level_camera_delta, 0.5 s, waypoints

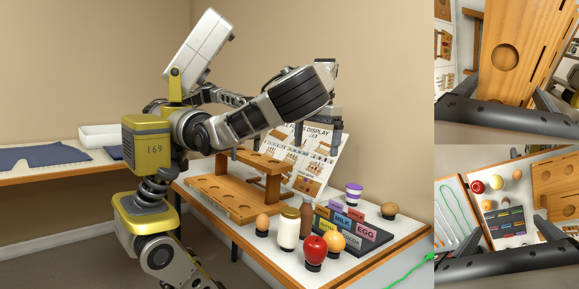R 281 178 737, 0 100 0, -54 0 84, 110. L 121 301 1052, 0 100 0, -85 0 -53, 100. Base. Camera 462, 1 24 97, 100 -3 0

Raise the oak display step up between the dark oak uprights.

R500500500 L501513501500500500490 B500500500
